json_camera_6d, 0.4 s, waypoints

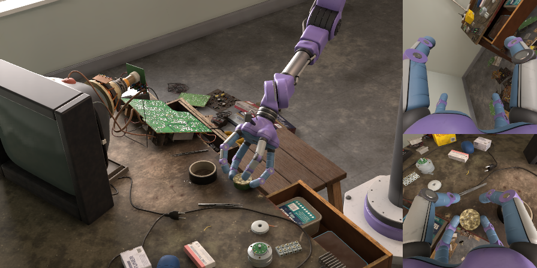R 112 119 1819, -42 89 -20, -31 7 95, 72, tips 0 -45 177, 43 0 177, 3 47 178, -47 -2 178. L 758 81 1555, -76 61 -21, -44 -25 86, 195, tips 0 110 179, 110 0 179, 0 -110 179, -110 0 179. Camera 1198, -8 -82 -57
{"right": {"position": [0.112, 0.119, 1.819], "rotation": [-0.855, -0.457, -0.245, -0.307, 0.066, 0.949], "gripper": 0.072, "thumb": [0.000, -0.045, 0.177], "index": [0.043, 0.000, 0.177], "middle": [0.003, 0.047, 0.178], "ring": [-0.047, -0.002, 0.178]}, "left": {"position": [0.758, 0.081, 1.555], "rotation": [-0.474, -0.753, -0.457, -0.436, -0.249, 0.864], "gripper": 0.195, "thumb": [0.000, 0.110, 0.179], "index": [0.110, 0.000, 0.179], "middle": [0.000, -0.110, 0.179], "ring": [-0.110, 0.000, 0.179]}}

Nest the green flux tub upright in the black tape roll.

{"right": {"position": [0.096, 0.092, 1.808], "rotation": [-0.855, -0.457, -0.245, -0.307, 0.066, 0.949], "gripper": 0.058, "thumb": [0.000, -0.045, 0.177], "index": [0.043, 0.000, 0.177], "middle": [0.000, 0.043, 0.177], "ring": [-0.043, 0.000, 0.177]}, "left": {"position": [0.758, 0.081, 1.555], "rotation": [-0.474, -0.753, -0.456, -0.436, -0.249, 0.864], "gripper": 0.195, "thumb": [0.000, 0.110, 0.179], "index": [0.110, 0.000, 0.179], "middle": [0.000, -0.110, 0.179], "ring": [-0.110, 0.000, 0.179]}}
